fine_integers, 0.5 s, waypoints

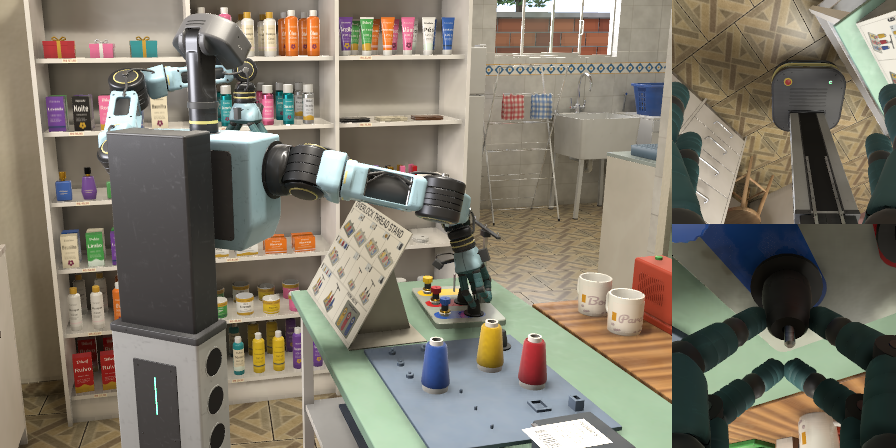R 460 -519 60, 2 -34 -94, 100 2 1, 22, tips 19 -17 131, 19 21 131, -19 7 127, -19 -7 127. L 472 147 394, 0 0 -100, 0 -100 0, 112, tips 19 66 131, 19 -66 131, -19 -66 131, -19 66 131. Base. Camera -1237 -873 672, 89 39 -24, 40 -92 -1
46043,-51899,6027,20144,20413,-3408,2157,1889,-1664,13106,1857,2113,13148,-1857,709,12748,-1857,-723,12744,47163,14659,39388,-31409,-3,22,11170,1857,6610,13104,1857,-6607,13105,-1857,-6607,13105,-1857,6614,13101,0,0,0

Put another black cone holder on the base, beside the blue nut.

46042,-51852,5828,20150,20420,-3403,2658,1880,-1993,13119,1857,2469,13150,-1857,1059,12749,-1857,-1036,12747,47173,14618,39381,-31413,-3,39,11170,1856,6610,13104,1857,-6607,13105,-1857,-6607,13105,-1857,6614,13101,-4,-4,1
